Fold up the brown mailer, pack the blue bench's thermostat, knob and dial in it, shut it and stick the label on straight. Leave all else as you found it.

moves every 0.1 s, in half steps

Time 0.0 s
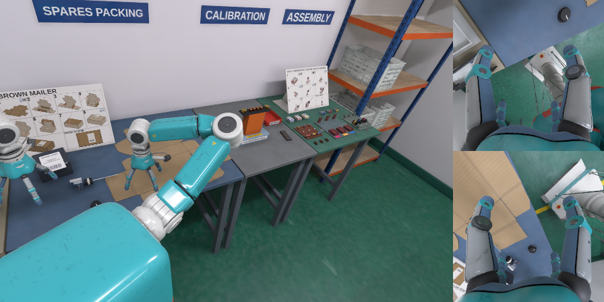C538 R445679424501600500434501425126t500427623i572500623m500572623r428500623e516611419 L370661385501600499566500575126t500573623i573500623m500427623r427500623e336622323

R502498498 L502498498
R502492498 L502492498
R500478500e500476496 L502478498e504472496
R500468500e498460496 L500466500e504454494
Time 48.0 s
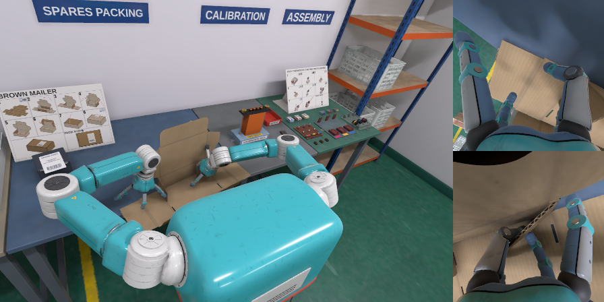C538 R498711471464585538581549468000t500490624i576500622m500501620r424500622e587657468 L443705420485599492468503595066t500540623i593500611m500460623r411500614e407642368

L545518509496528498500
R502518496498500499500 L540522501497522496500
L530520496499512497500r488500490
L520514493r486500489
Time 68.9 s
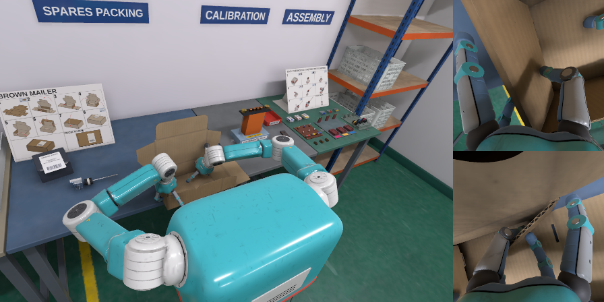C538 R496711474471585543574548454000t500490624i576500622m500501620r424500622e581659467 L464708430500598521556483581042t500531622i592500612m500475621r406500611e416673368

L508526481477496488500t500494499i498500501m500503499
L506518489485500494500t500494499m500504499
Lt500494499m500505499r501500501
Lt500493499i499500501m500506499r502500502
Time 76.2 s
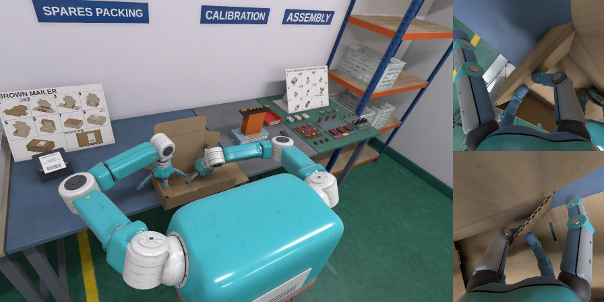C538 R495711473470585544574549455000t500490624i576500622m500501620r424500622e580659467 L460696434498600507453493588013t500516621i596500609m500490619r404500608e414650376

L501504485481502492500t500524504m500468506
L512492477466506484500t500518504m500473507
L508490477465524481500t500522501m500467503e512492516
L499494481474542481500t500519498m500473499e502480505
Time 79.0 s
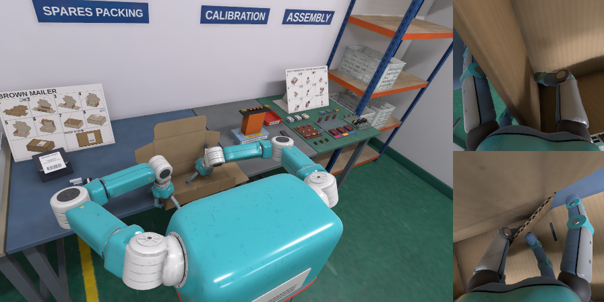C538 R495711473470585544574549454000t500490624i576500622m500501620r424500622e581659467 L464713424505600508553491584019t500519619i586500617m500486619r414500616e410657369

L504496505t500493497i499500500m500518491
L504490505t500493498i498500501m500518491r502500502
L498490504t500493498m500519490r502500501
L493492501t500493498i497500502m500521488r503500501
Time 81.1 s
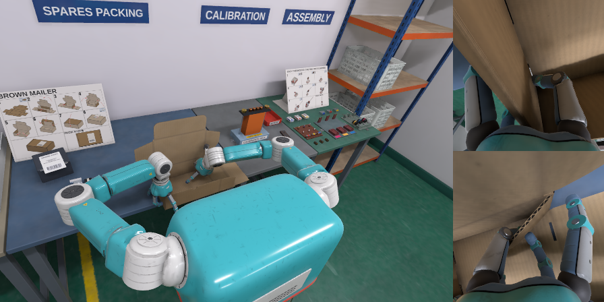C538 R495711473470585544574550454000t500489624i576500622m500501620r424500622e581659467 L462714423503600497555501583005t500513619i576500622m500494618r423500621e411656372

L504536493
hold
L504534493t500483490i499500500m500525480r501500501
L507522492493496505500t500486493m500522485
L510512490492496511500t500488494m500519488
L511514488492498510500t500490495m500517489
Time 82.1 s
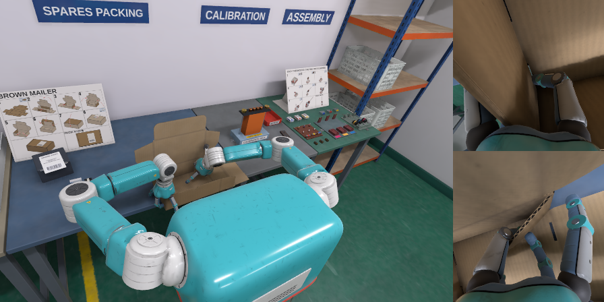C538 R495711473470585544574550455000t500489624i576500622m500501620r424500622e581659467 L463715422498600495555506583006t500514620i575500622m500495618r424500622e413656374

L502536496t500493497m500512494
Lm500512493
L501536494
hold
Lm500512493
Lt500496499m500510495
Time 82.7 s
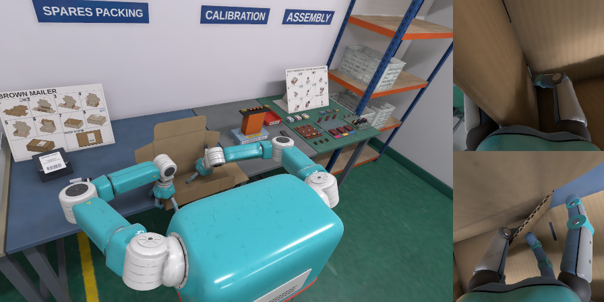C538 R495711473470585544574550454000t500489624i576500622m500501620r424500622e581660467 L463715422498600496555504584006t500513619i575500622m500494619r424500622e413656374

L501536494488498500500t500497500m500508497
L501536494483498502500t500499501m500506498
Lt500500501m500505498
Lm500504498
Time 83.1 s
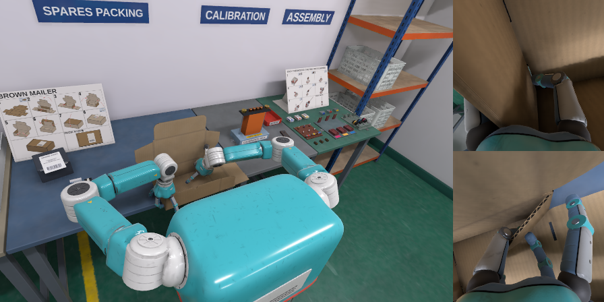C538 R495711473470585544574550454000t500489624i576500622m500501620r424500622e581660467 L463715422497600494554507584006t500513619i575500622m500494620r424500622e414656375

L501538494t500500501
Lt500501502m500503499
Li501500500m500503499
L504534493489500499500r499500500
R504524505 L504534493494500499500i502500499m500503499r499500499
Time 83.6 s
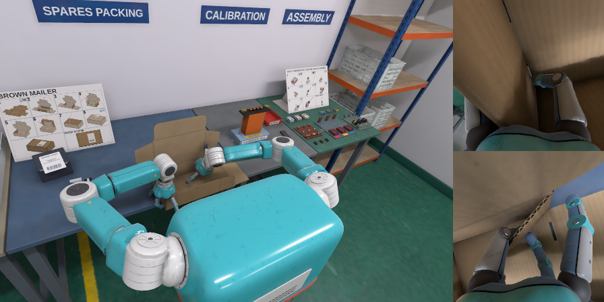C538 R495711473470585544574550454000t500489624i576500622m500501620r424500622e581660467 L463715422498600496554505584007t500513619i576500622m500493620r424500622e413656374

L504538493t500502502r498500499
L502544492i502500499m500503499
L502546492
hold
hold
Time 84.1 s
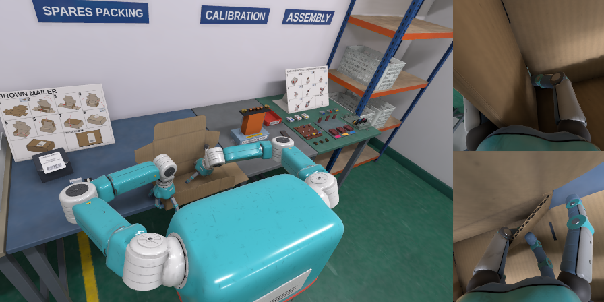C538 R495711473470585544574550454000t500489624i576500622m500501620r424500622e580660467 L463715423498600497554504584007t500512619i578500621m500492621r423500621e413657374

R498498504500500500500 L498502504500500500500
hold
Lt500500501i501500500r499500499
R503502499 Lm500505498
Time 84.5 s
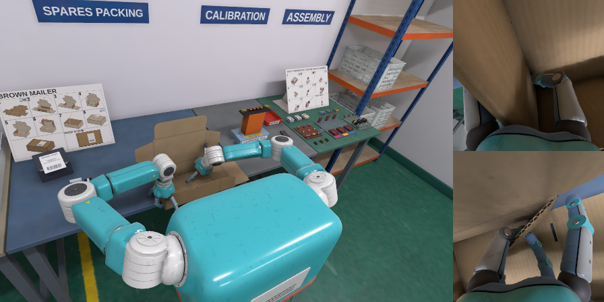C538 R495710474471585543574549454000t500490624i576500622m500502620r424500622e580659467 L463715423498600498555503584010t500514620i578500621m500491621r422500621e413656373

Lt500499500
Rt500530477m500469469
L501504498m500506498
R500510500 Lm500503499
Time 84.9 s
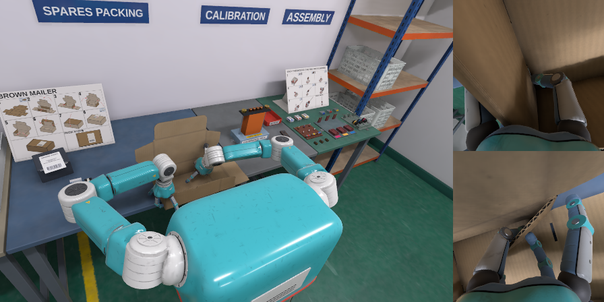C538 R495711474471585544574549454000t500490624i576500622m500501620r424500622e580659467 L463715423498600498555503584009t500514621i579500621m500491622r422500620e413656373

R500522500 Lm500500499
R503526499 Lt500502500m500498500
R504526497 Lt500503500m500497500
Lt500504500m500496500
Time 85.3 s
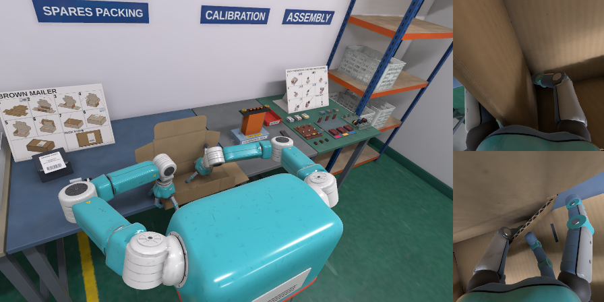C538 R495711474470585544574550454000t500489624i576500622m500501620r424500622e580660467 L463715423498600497555503584013t500515620i579500621m500489622r422500620e413656374

Rt500531476m500470471 Lm500497500
Lt500503501
hold
Lt500502501
L500498500504498502500t500508503i506500496m500492501r493500497
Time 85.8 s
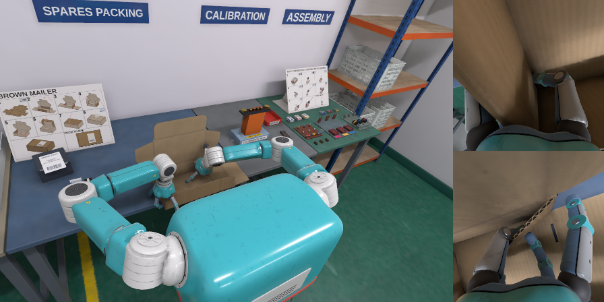C538 R495711474470585544574550454000t500489624i576500622m500501620r424500622e580660467 L463715423498600497555503584017t500517620i579500621m500487622r422500620e413656374

L500486500515496506500t500511503i511500493m500491501r491500495
L497474505525500509500t500512503i511500493r488500493
L493470512526506514500t500509502i511500492m500495501r489500492
L491472516526512519500i508500494r487500489
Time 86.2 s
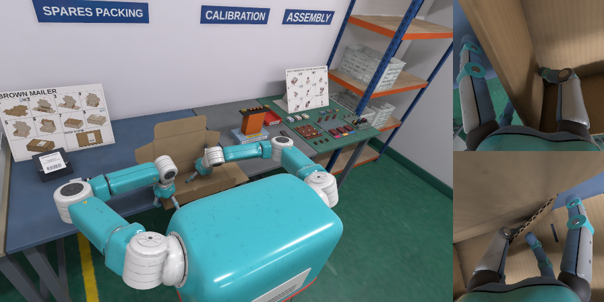C538 R495711474470585544574550454000t500489624i576500622m500501620r424500622e580660467 L462711425492599513556494583038t500530624i590500614m500479623r410500614e411654372

L494476515527518522500i506500495r493500494
L496478511528524524500t500499500m500499500r497500497
L497478510526528528500t500497499
L495482509519534531500t500496499i501500499
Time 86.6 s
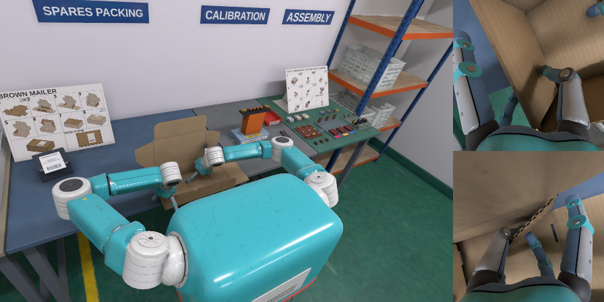C538 R495711474470585544574550454000t500489624i576500622m500501620r424500622e580660467 L461705428478591536571490570041t500532624i595500609m500477623r404500608e410650372

L498492508513540534500t500495499i501500499
L499496506507536529500t500498499m500505500
L499498502501520514500m500506500
Lt500496499m500503499
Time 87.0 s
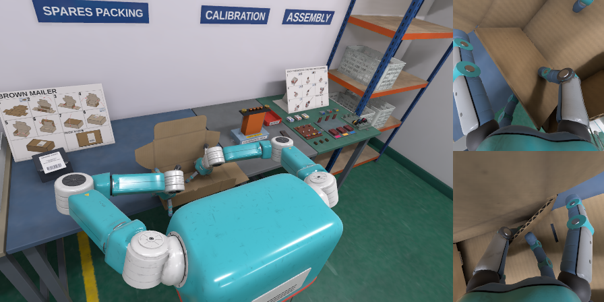C538 R495711474470585544574550454000t500489624i576500622m500501620r424500622e580660467 L460704429471583547586501551036t500530623i596500608m500480623r404500608e411647374

L500500500t500492498i498500502m500506497r501500501
Lt500490498i496500503m500506497r502500502
Lt500492498
Li496500503r503500503
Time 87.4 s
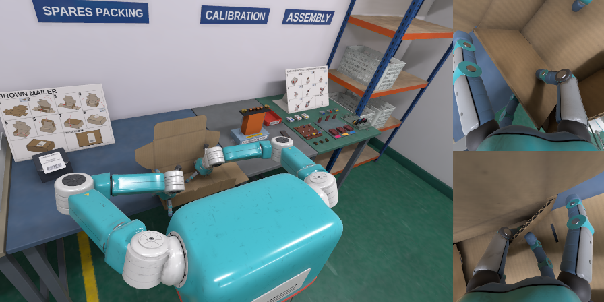C538 R495711474470585544574550454000t500489624i576500622m500501620r424500622e580660467 L461704429472583547586501550025t500524623i593500611m500485621r405500610e411647374

Lt500494498m500504499r504500503
Lt500493498i498500502m500505498r505500504
Lt500492497i498500502m500507497
Lt500492497i497500503m500508496r503500503
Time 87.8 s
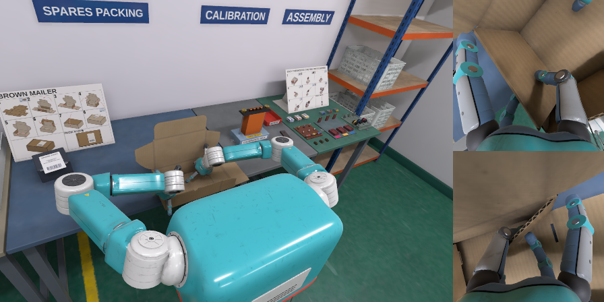C538 R495711474470585544574550454000t500489624i576500622m500501620r424500622e580660467 L461704429472583547586501550022t500522622i591500613m500486621r410500613e411647374

Lt500492497i496500503m500510496r503500502
Lt500491497i497500502m500511495r503500502
Lt500491496m500512494
Lt500490496i496500502m500513493r505500503
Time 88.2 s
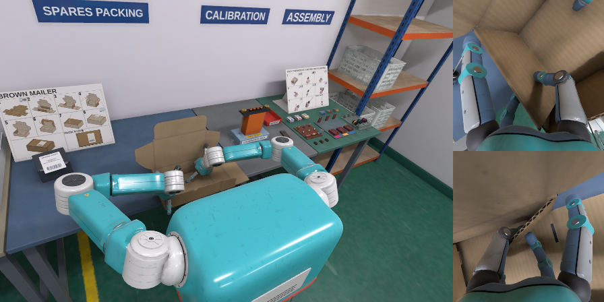C538 R495711474470585544574550454000t500489624i576500622m500501620r424500622e580660467 L460704429471583547586501551018t500520622i587500616m500488620r413500616e411647373

Lt500489495i494500504m500514492r506500503
Lt500490496r506500503
Li494500503r506500503
Li496500502m500514492r505500503
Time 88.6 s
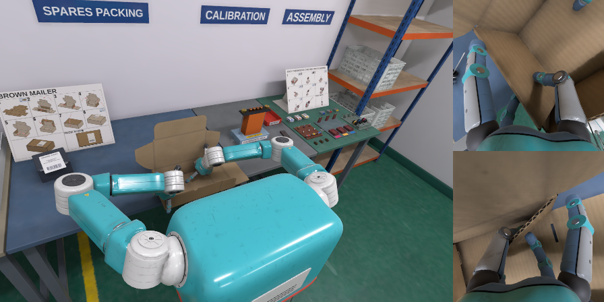C538 R495711474470585544574550454000t500489624i576500622m500501620r424500622e580660467 L460704429472583547586501551017t500519622i582500619m500488620r419500619e411647373

Lt500495498i499500500m500508496r502500501
Lt500499500i503500499m500501500r498500499
Lt500501500m500499500
Lt500503500m500498500
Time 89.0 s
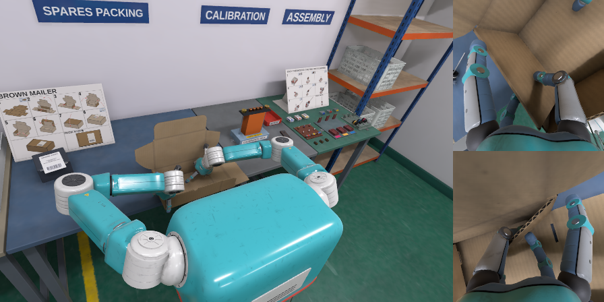C538 R495711474470585544574550454000t500489624i576500622m500501620r424500622e580660467 L461704429472583547586501550020t500520623i582500619m500487621r420500620e411647374

Lt500503499m500497499
hold
Lt500501499
Lt500501500m500499500
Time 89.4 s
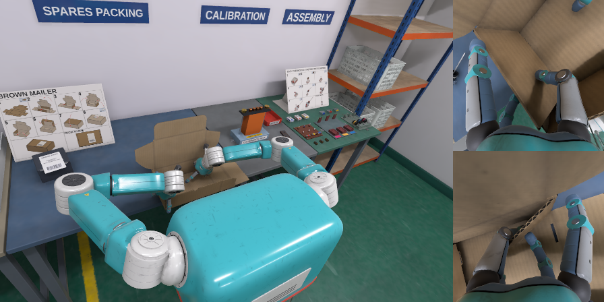C538 R495711474470585544574550454000t500489624i576500622m500501620r424500622e580660467 L461704429472583547586501550026t500523622i583500619m500484620r419500619e411647374

L497500505
L492500511
L491500513
hold
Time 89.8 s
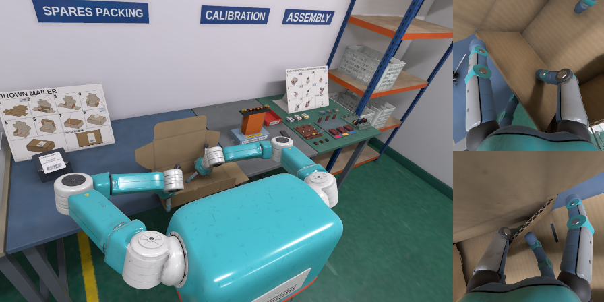C538 R495711474470585544574550454000t500489624i576500622m500501620r424500622e580660467 L460704431472584547586501550027t500524622i583500619m500484620r419500619e411647373

hold
Lt500502501i514500489m500497503r485500489
Lt500496499i513500490m500502500r486500490
L499500502t500486494i508500494m500516492r492500495
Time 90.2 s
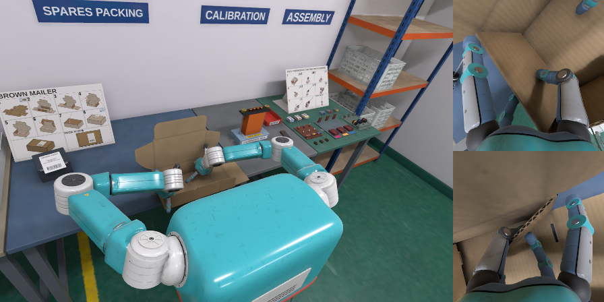C538 R495711474470585544574550454000t500489624i576500622m500501620r424500622e580660467 L459704431472583547586501550029t500525622i591500613m500482622r410500613e411647373

Lt500476488i498500501m500529480r502500502
Lt500476486i495500504m500529477r505500504
L502498501500500500500t500483490i495500504m500528478r505500504
L505496503t500491496i494500504m500525482r506500504
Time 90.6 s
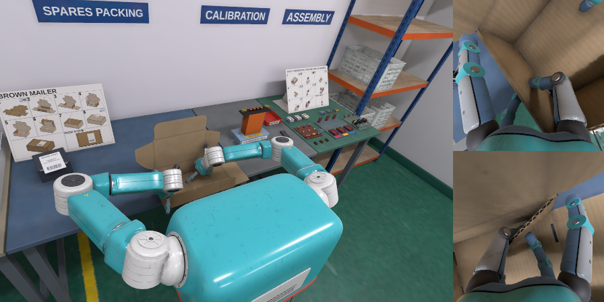C538 R495711474470585544574550454000t500489624i576500622m500501620r424500622e580660467 L459705431471584547586501551003t500509616i589500614m500492617r411500614e411647373

Lt500491496i494500504m500525481r506500504
Lt500489494i494500504m500526479r506500504
Lt500487492i494500503m500528477r506500503
Lt500485492i495500503m500529476r506500503
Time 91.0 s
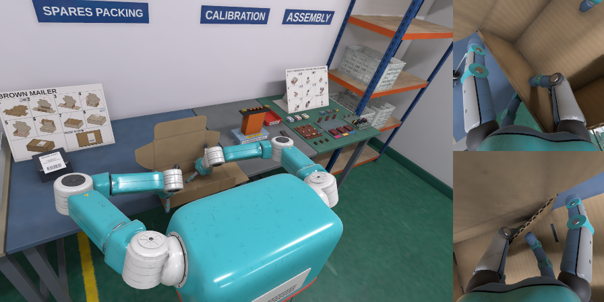C538 R495711474470585544574550454000t500489624i576500622m500501620r424500622e580660467 L459705431471583547586502551003t500509618i583500618m500493618r416500618e411647373

Lr506500503
Li496500502m500530475r505500503
Lt500485490i497500501m500530473
Lr505500502
Li498500501m500531472
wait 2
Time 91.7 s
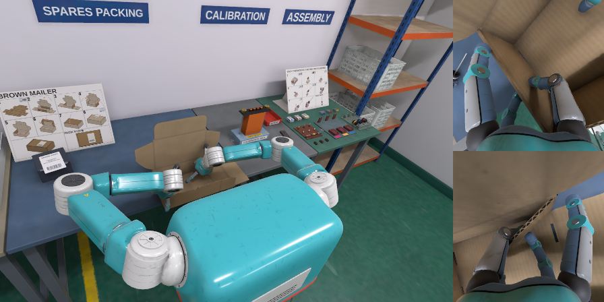C538 R495711474470585544574550454000t500489624i576500622m500501620r424500622e580660467 L459704431471583547586502551003t500509619i577500622m500493619r421500620e411647373

L503508504497500496500
L503516504492500493500
L501524503488502493500
L501530503488502493500t500484487m500529475r503500502
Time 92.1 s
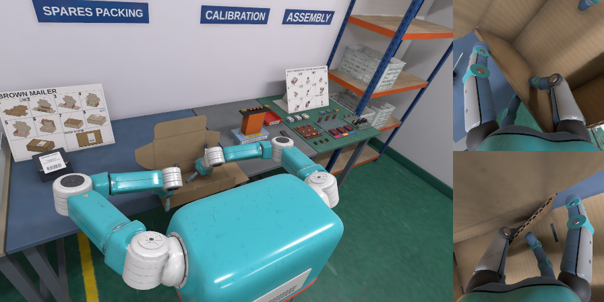C538 R495711474470585544574550454000t500489624i576500622m500501620r424500622e580660467 L459705431473586544586501551002t500509619i579500620m500493619r422500620e411647373

L502532501
hold
hold
L502514501495502497500t500486491i496500502m500526480r503500502
L502502501498500499500t500489494m500522485
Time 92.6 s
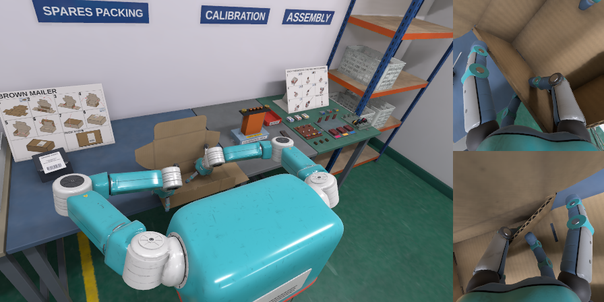C538 R495711474470585544574550454000t500489624i576500622m500501620r424500622e580660467 L459705431473586544586501551002t500509618i580500620m500493619r422500621e410647373

L504502502499496497500t500491495m500519488
L504506502498494495500t500492496m500516490r502500501
L503514504495496493500t500494497i497500501m500515492
L503522504489498492500m500513492
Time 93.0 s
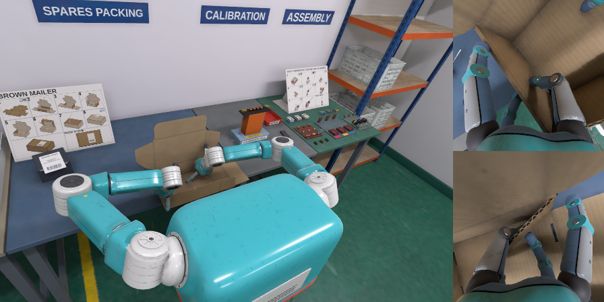C538 R495711474470585544574550454000t500489624i576500622m500501620r424500622e580660467 L459705431474587543584499554003t500510619i579500620m500493619r422500621e410647373

L503532504483500489500t500495498m500513493
L502538505483500489500t500496498m500512494
L502534505486502492500t500496498i494500503m500511494
Lt500496498i494500503m500510495r502500500
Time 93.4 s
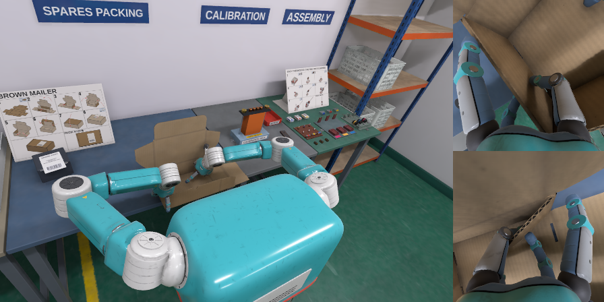C538 R495711474470585544573550454000t500489624i576500622m500501620r424500622e580660467 L459707430477590537583498556004t500511620i588500615m500493619r423500621e410648372

Li494500504
hold
Li495500503
hold
Lm500509496
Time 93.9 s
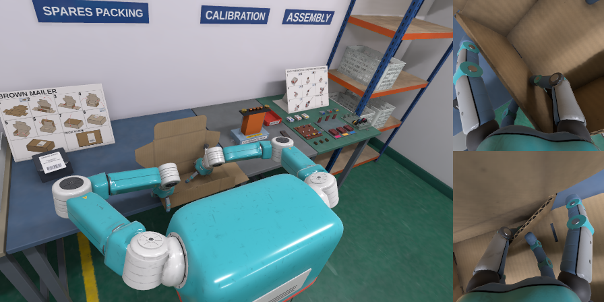C538 R495711474470585544574550454000t500489624i576500622m500501620r424500622e580660467 L458708430478591536583498556004t500511620i588500614m500494619r425500621e410649372

Lt500496498r500500501
Li495500503
hold
L504516505496504500500
L505510503498490495500t500497499i496500503m500507497
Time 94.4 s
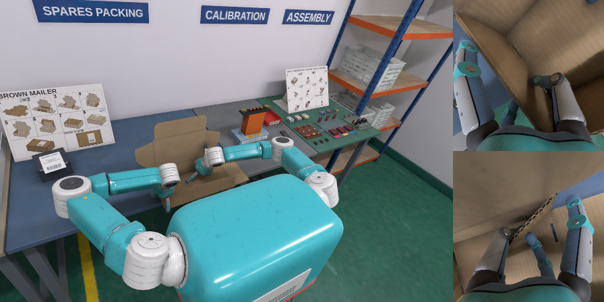C538 R495711474470585544574550454000t500489624i576500622m500501620r424500622e580660467 L458708430478591536583498556004t500511620i589500614m500494619r424500622e410649372

L508506498500476487500m500506497
L510512494499468481500t500498500i496500503
L512520491496468482500i496500503
L511526492495480488500i495500503
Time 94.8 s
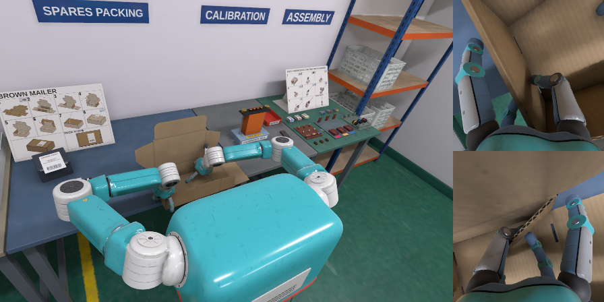C538 R495711474470585544574550454000t500489624i576500622m500501620r424500622e580660467 L459710429480593531568490573006t500512621i584500617m500493620r425500622e411652372

L510528494498494495500i495500503m500506497
L508530498504500500500i494500503
L505530498505500503500
L505532498504500502500t500498499i496500502
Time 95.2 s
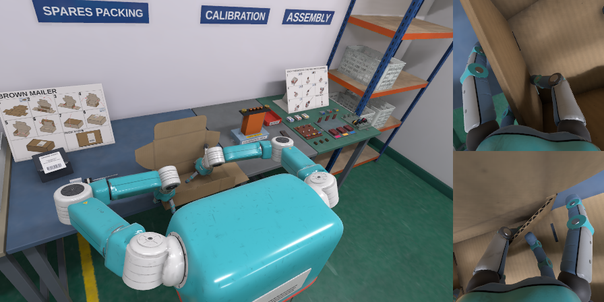C538 R495711474470585544574550454000t500489624i576500622m500501620r424500622e580660467 L460713429480593533565487575006t500512621i578500621m500492620r425500622e411655371

hold
hold
L507512495496494498500t500499499m500505498
L509496491490488492500m500502499e503494506
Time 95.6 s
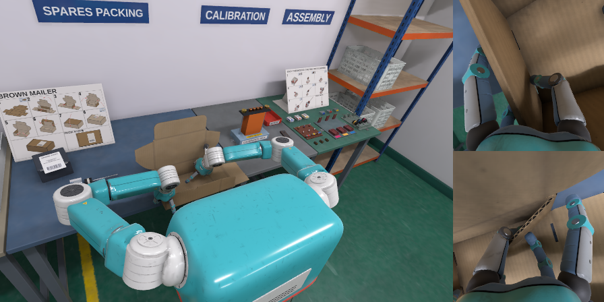C538 R495711474470585544574550454000t500489624i576500622m500501620r424500621e580660467 L460713428482594530564487576007t500512621i576500622m500491621r425500622e411655371

L510496490481484485500t500501500i501500500m500499500
L512498486470480479500t500501500m500498500
L514502483465480476500t500503500m500497500
L511502483462482477500t500503502i520500487m500498501r479500486
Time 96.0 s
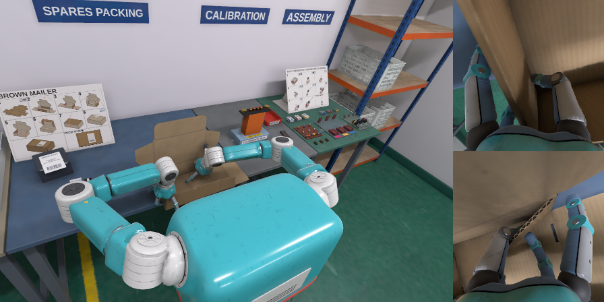C538 R495711474470585544574550454000t500489624i576500622m500501620r424500621e580660467 L463713424494599509551496586013t500515621i577500621m500488621r425500622e412655372

L510500482460484481500t500498500i517500489m500505499r481500488
L510498482464488483500t500495499i509500494m500508497r489500494
L506500489478494490500t500495498m500507497r502500501
L502502496t500496498i497500502m500506497r505500504
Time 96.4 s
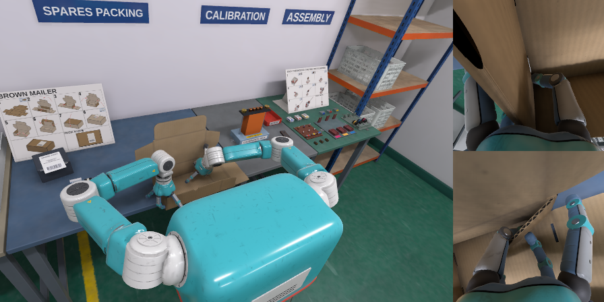C538 R495711474470585544574550454000t500489624i576500622m500501620r424500621e580659467 L465713420506599484544512589010t500514622i588500615m500491621r409500613e414656375

L502504501t500496498i499500501m500506497r505500504
L502510501t500495498i499500500m500507497r506500504
L502518501498500499500m500508496r504500502
L502528501r502500501
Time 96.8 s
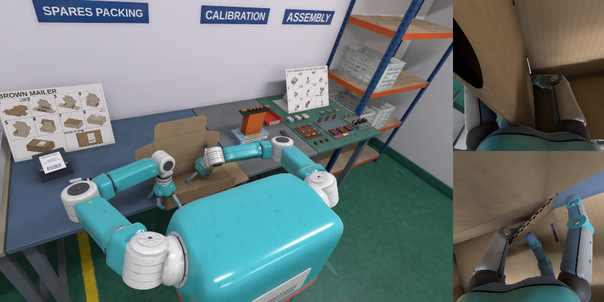C538 R495711474470585544574550454000t500489624i576500622m500501620r424500621e580660467 L465713420506599484544512589008t500512621i584500618m500491621r415500618e414657375

L500536500496500498500t500496498i496500502r503500502
L500542500i494500503r506500503
L501544498r505500503
Li494500503
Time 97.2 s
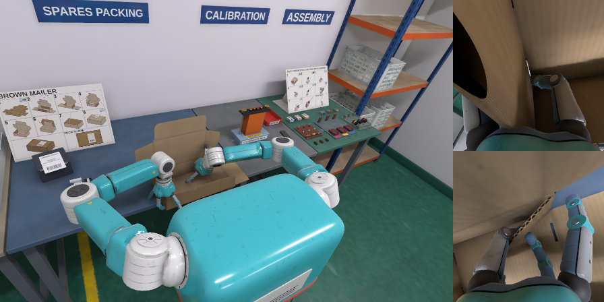C538 R495711473470584544574550454000t500489624i576500622m500501620r424500621e580660467 L465714421506599487544509589008t500511620i581500619m500490621r420500620e414657374

Li494500503m500510495r503500501
hold
hold
L500546496r503500501
L502550496
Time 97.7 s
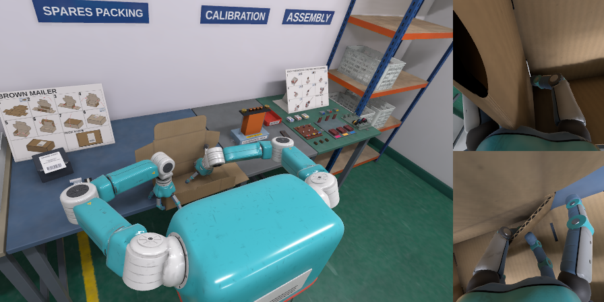C538 R495711473470584544574550454000t500489624i576500622m500501620r424500621e580660467 L465714421506599488544508590008t500511620i580500620m500489621r423500621e414657374

R498500504 L497502505500500500500
hold
hold
hold
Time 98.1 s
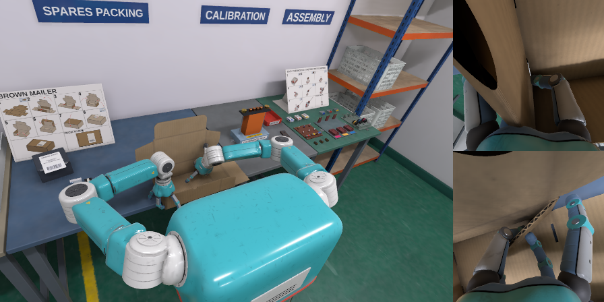C538 R495711474471585543574549454000t500490624i576500622m500501620r424500622e580659467 L464714422506599489544507590009t500512621i577500621m500490621r425500622e413657374

hold
R499500502496500500500
R499498502490500497500
R497498501
